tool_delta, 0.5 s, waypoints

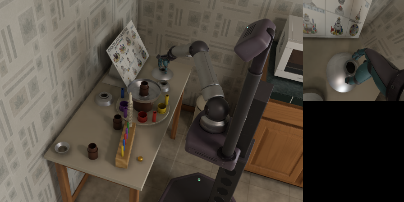R 171 1353 1836, 1 100 0, -38 1 92, 74, tips 15 2 124, 24 91 125, 7 91 125, -10 40 66, -21 39 59. Base. Camera 1398, 4 67 74, 100 -7 0

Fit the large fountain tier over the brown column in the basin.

R501500500499501500482t499508500i500490500m500490500r500500500l500500500 B500499500
